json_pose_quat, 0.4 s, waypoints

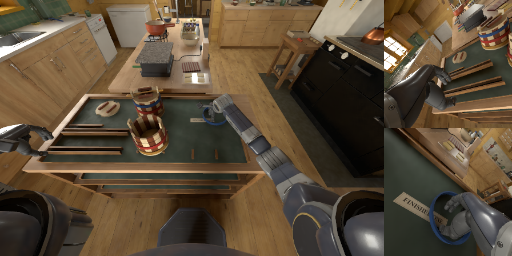R 659 -121 35, 0 0 -100, 100 0 0, 42, tips 15 18 124, 24 75 125, 7 75 125, -10 40 66, -22 39 59. L 336 511 232, 20 6 -98, -94 -28 -20, 41, tips 15 -19 125, 24 -75 125, 6 -75 125, -10 -41 66, -21 -39 59. Base. Head 0 52. Camera 108 1 616, 62 0 -78, 0 -100 0
{"right": {"position": [0.659, -0.121, 0.035], "rotation": [0.002, 0.708, 0.706, 0.000], "gripper": 0.042, "thumb": [0.015, 0.018, 0.124], "index": [0.024, 0.075, 0.125], "middle": [0.007, 0.075, 0.125], "ring": [-0.010, 0.040, 0.066], "little": [-0.022, 0.039, 0.059]}, "left": {"position": [0.336, 0.511, 0.232], "rotation": [0.082, -0.798, 0.594, -0.063], "gripper": 0.041, "thumb": [0.015, -0.019, 0.125], "index": [0.024, -0.075, 0.125], "middle": [0.006, -0.075, 0.125], "ring": [-0.010, -0.041, 0.066], "little": [-0.021, -0.039, 0.059]}, "base": [0.000, 0.000, 0.000], "head": [0.002, 0.900]}

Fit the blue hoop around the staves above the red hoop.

{"right": {"position": [0.661, -0.121, 0.056], "rotation": [0.000, 0.708, 0.707, -0.001], "middle": [0.007, 0.076, 0.125], "ring": [-0.010, 0.041, 0.065]}, "left": {"position": [0.336, 0.510, 0.232]}}
